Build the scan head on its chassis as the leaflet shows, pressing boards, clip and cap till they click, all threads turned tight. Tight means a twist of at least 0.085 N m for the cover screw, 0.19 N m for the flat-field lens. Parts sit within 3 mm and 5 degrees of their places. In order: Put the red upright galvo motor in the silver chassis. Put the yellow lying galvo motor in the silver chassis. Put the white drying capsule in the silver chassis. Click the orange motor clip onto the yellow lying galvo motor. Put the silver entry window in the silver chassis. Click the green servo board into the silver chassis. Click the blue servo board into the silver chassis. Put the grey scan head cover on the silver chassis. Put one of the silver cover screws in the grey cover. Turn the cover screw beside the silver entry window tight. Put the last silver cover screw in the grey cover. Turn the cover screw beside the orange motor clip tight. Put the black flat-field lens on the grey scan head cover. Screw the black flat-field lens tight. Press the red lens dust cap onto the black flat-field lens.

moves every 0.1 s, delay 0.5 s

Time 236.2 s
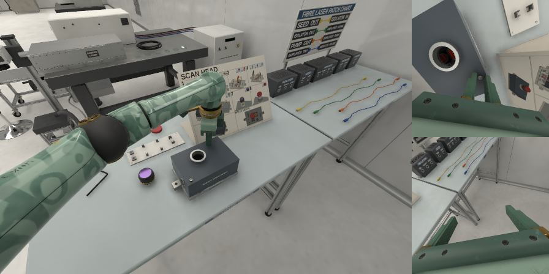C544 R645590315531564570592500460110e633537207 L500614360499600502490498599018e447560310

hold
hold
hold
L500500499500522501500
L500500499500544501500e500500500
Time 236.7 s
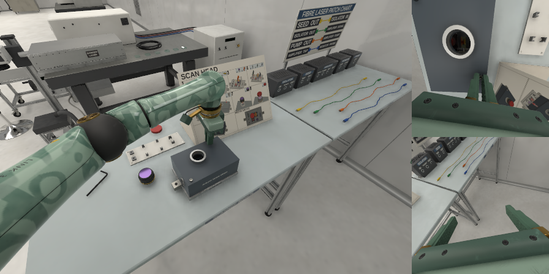C544 R645590315531564570592500460110e633537207 L500613361500600502463498593008e447560310

L500499499500552501500
L500499500500552501500
L500499500500552501500
L500499501500552501500
L500499501500553501500
L500499501500552501500
L501499502501552501500
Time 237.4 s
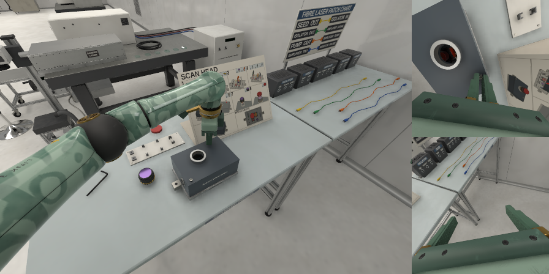C544 R645590315531564570592500460110e633537207 L500614360500600502523498597008e447561310

L501499502501552501500
L501499502500553501500
L501499502500553501500
L502499502501552500500
L502499502501552500500
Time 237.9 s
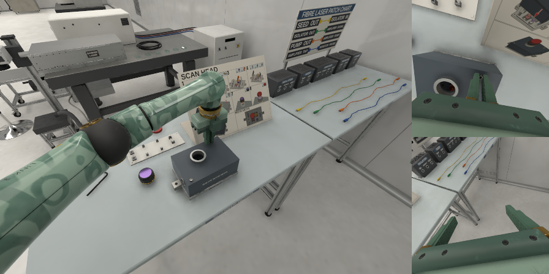C544 R645590316531564570592500460110e633537207 L500614360500600501594500535008e448563309

L502499502500552500500
L502499502500549500500
L503499501501531500500
L503499501501511499510
hold
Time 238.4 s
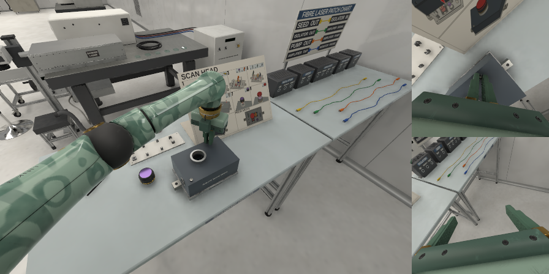C544 R645590316531564570592500460110e633537207 L500614360499600501581501442008e449565309

hold
hold
L499499500500496500500
L499499500500477500500e499496501
L500500500501456499500
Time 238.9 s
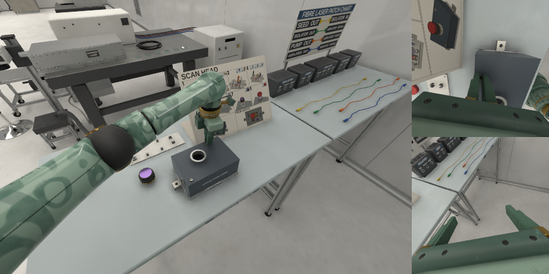C544 R645590315531564570592500460110e633537207 L500614360500600501537501407018e450565308

L500500499501446499500
L499500499500444499500
L500499500500444498500
L500500500500444498500
L499500499500444499500e498495502
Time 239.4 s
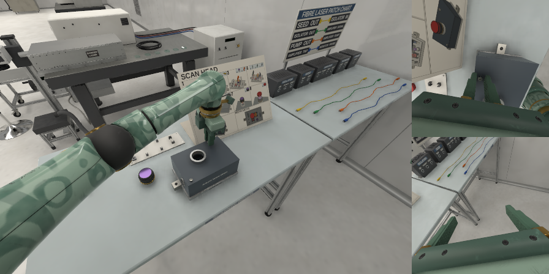C544 R645590315531564570592500460110e633537207 L500613361499600502558502418018e449564308

L499499499500444499500
L500499500501444499500
L500500500500444499500
L500499499500444499500
L500499499500444499500
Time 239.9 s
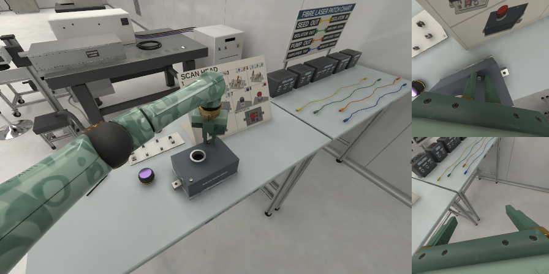C544 R645590315531564570592500460110e633537207 L500614361500600502600500509018e448563309

L500499500500444499500
L499500500500444499500
L500500499500445499500e497494501
L500500499500444499500
L499499500500444499500
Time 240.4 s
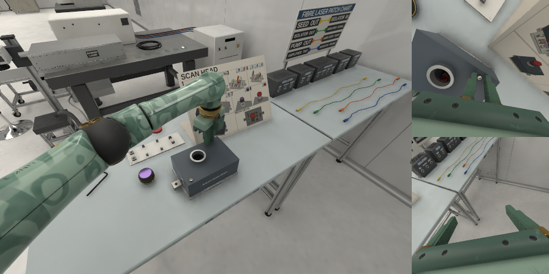C544 R645590316531564570592500460110e633537207 L500614361500600502542498591018e448561309

L500499499500444498500
L499500499501444499500
L499500500500448499500
L500499500500468499500
L501499500500488500482
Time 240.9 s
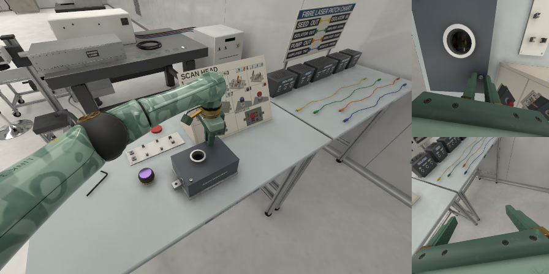C544 R645590315531564570592500460110e633537207 L500614361499600502442498582018e447559310

L500499499500498500500
hold
hold
hold
hold
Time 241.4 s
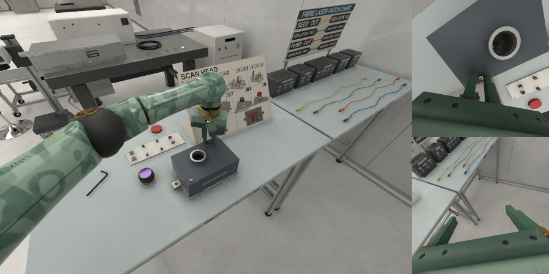C544 R645590315531564570592500460110e633537207 L500614361500600502401499514018e447557310

L501499499500522500500
L501499499500543501500
L501499499499551501500
L500499499499551501500
L500499500500551501500e500501500
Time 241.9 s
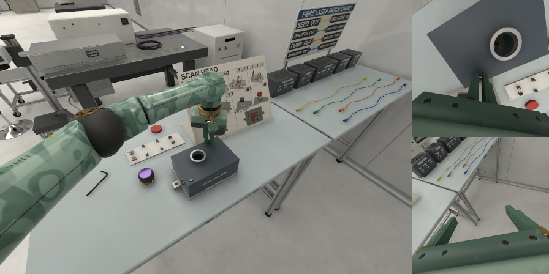C544 R645590315531564570592500460110e633537207 L500614361499600502401499514008e447557310

L499499500500551501500
L499499501500550501500
L499499501500549501500
L499499501500542501500
L499499501501535501500
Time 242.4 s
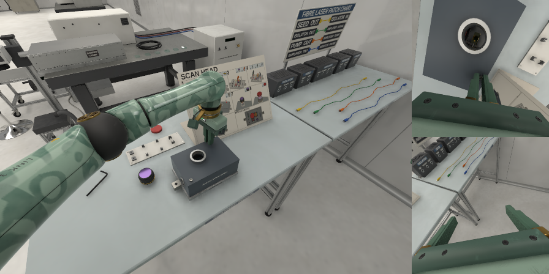C544 R645590315531564570592500460110e633537207 L500614361500600502448499585008e447559310

L499499502501531501500
L499499502501531501500
L499499502501531501500
L500499502501530500500
L500499502501530500500
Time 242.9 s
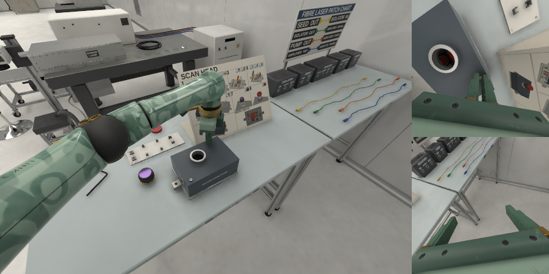C544 R645590315531564570592500460110e633537207 L500614361500600501527499596008e447561310

L500499502501530500500
L501499501500530500500
L501499501500530501500
L501499501501530500500
L501499500501528500500
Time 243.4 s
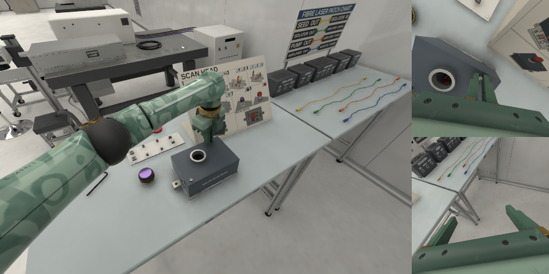C544 R645590315531564570592500460110e633537207 L500614361500600501574499567009e448562309

L501499500500518500500
L501499500500507500500
hold
hold
L501499500500500500511
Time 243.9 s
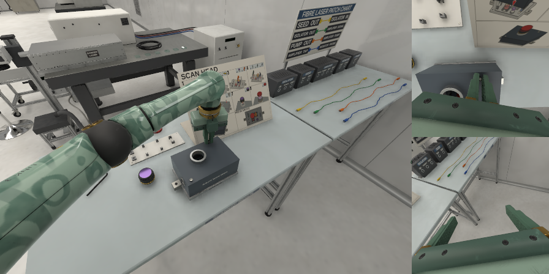C544 R645590315531564570592500460110e633537207 L500614361500600502598500518008e448563309

hold
hold
hold
hold
hold
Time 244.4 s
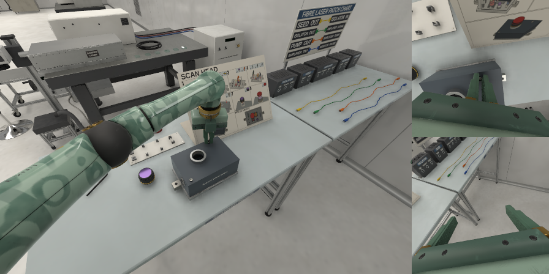C544 R645590315531564570592500460110e633537207 L500614361500600502599500512016e449563309

hold
L498493499500499500503
L495486497500498500520
L482485491500494500500e472496504
L468489484500490500522e455499503
L458493480499486500500
L454496477499483499519
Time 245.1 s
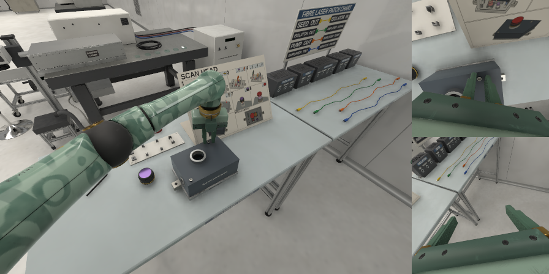C544 R645590315531564570592500460110e633537207 L500612361499600502599500512022e448563309

L453499477498482500500
L455501477498482500515
L456503478498481500500
L456505478498481500500
L456508479498482500500
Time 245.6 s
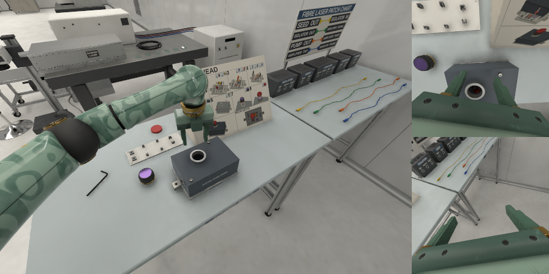C544 R645590316531564570592500460110e633537207 L483607353500600503595499532081e425563309

L457512479499483500500
L463517482499485500500
L470519486499487500500
L481519491499491500500
L490517494499494500500
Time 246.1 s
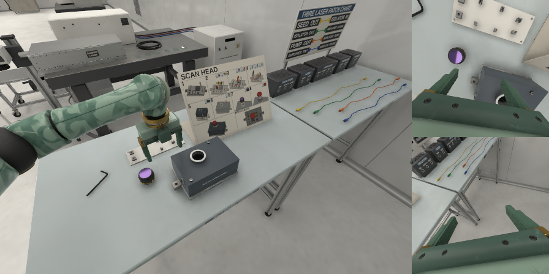C544 R645590316531564570592500460110e633537207 L460609342500600501579500562096e400562301

L496512497
L498506499500498500500
L500503500
L500501500
hold
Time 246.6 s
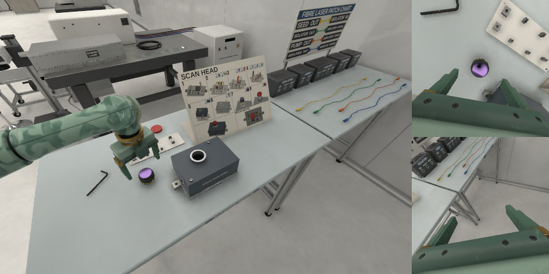C544 R645590316531564570592500460110e633537207 L446619335500600500564500577096e388566291

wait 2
L500505501500500500494
L501511502500500500484
L501517502
L501519501
L500518500
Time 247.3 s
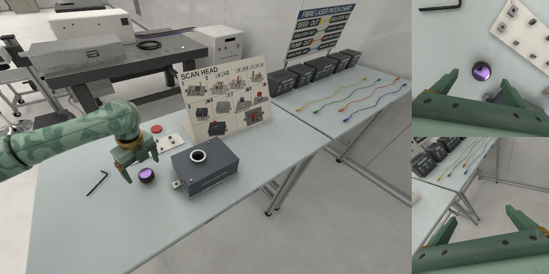C544 R645590316531564570592500460110e633537207 L446621335500600500563500578096e388567291

L500513500
L499508500
L500504500
L500502499
hold
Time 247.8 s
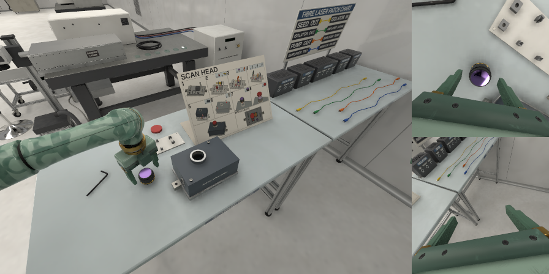C544 R645590316531564570592500460110e633537207 L446629336500600499563500578080e390571290

hold
hold
hold
L500500500500500500460
L500500500500500500460
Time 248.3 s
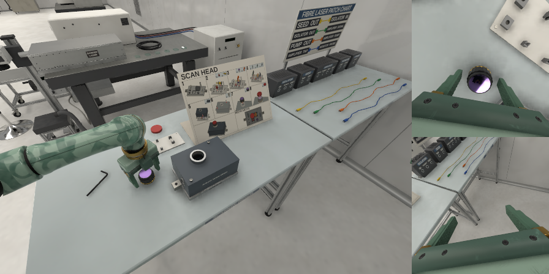C544 R645590316531564570592500460110e633537207 L446632336500600500563500578080e390572290

L500500500500500500460
L500499500500500500460
L500499500500500500490
L500499500501500500490
L500496500501500500490
L500489499500500500500
L501477500
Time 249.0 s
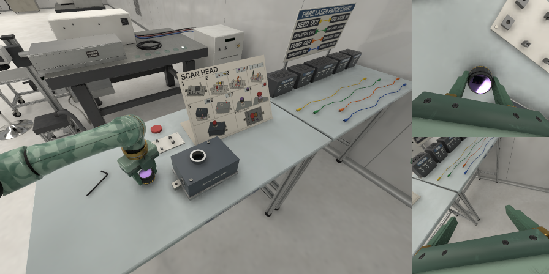C544 R645590316531564570592500460110e633537207 L446632336500600499563500578051e390572290

L504464500500498500500
L509456501500497500500
L516454502499496500500
L525458504499496500500
L533464505500496500500
L540471506500495500500
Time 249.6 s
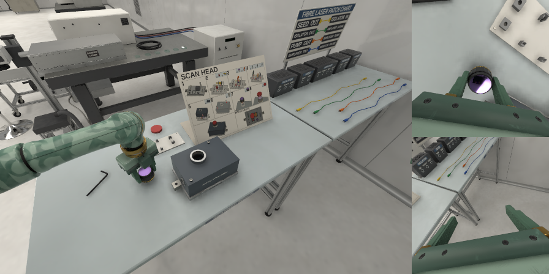C544 R645590316531564570592500460110e633537207 L446626336500600500562500578051e389568291

L546479506500495500500
L548487507500496499500e541494520
L548495507500496499500
L543500506
L537504505501497500500
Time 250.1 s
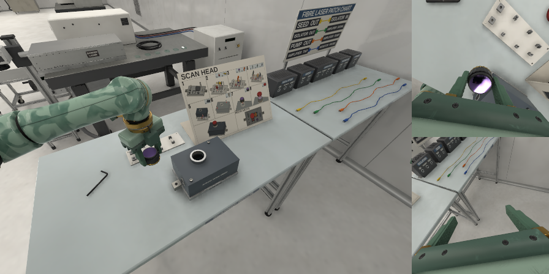C544 R645590316531564570591500460110e633537207 L459604338500600500556500583051e399556302

L528508504
L518510502501499499500
L510510501
L504506500500499499500
L501503500
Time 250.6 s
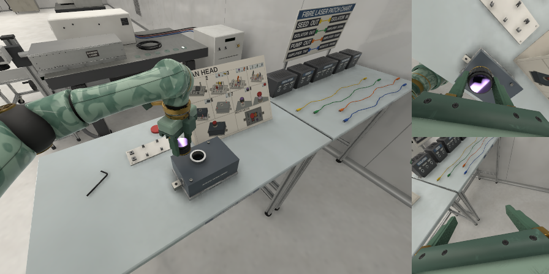C544 R645590316531564570591500460110e633537207 L483600342500600499550501586051e420554310

hold
hold
L499500500
hold
hold
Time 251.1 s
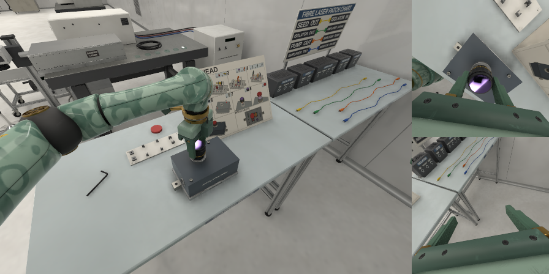C544 R645590316531564570592500460110e633537207 L491605343501600500548500588051e426557310

hold
L500502500
L500506500
L500508500
L500507500
L500505499
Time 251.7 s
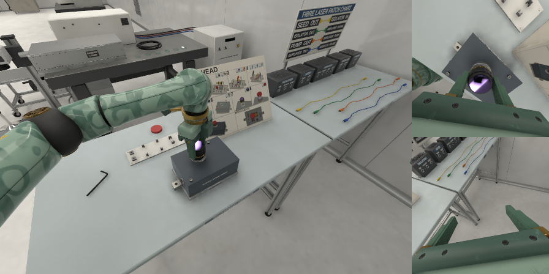C544 R645590316531564570592500460110e633537207 L491605343501600499548500588051e425557310

L499503500
hold
hold
L500500500
L499497500
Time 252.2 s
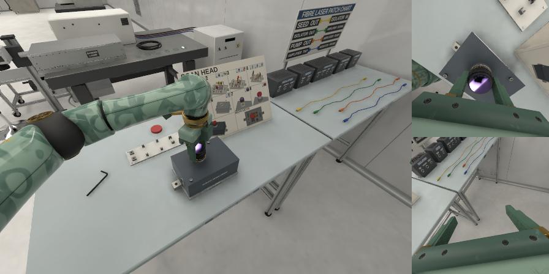C544 R645590316531564570592500460110e633537207 L491609343501600499548500588051e426559310

L499495500
L499494500
L500493500
hold
hold
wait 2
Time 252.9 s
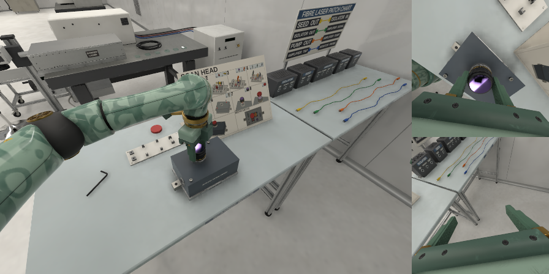C544 R645590315531564570592500460110e633537207 L491609343501600499548500588051e425559310

hold
L500501498500500499500
L501504498
L500505499
L500503500
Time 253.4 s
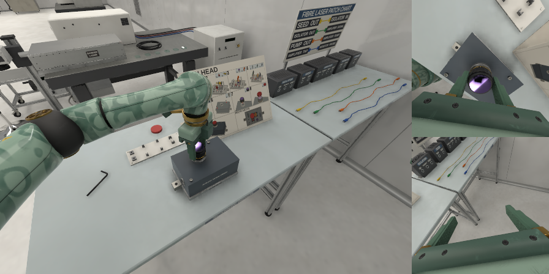C544 R645590316531564570592500460110e633537207 L491607343501600499548500588051e426558310

hold
L500502499
hold
hold
L500502499501524500500
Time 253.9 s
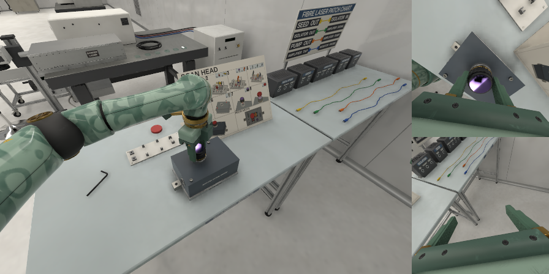C544 R645590316531564570592500460110e633537207 L491609343502600499548500588051e426559310

L500502499501549500500
L500502499501558499500
L500502499501559499500e503519496
L500502500501559499500
L500502500502559499500
L500502500502559498500
L500502500501560498500
